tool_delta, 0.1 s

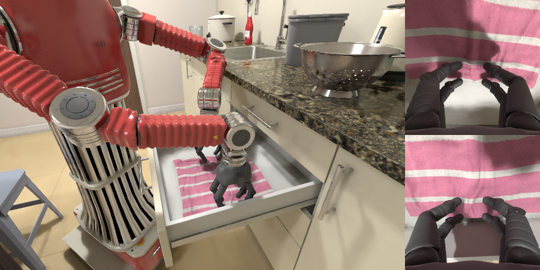R 69 473 419, 0 100 -1, 97 0 23, 38, tips 18 -27 147, 18 27 146, -18 27 147, -18 -27 146. L 14 474 646, -1 100 0, -96 -1 -29, 38, tips 18 27 147, 18 -27 147, -18 -27 147, -18 27 147. Camera 1122, -2 51 86, 100 4 0

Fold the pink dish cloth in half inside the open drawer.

R502501501500500500501t500500500i500500500m500501500r500500500 L500503499500500495501t500500500i500500500m500500500r500500500
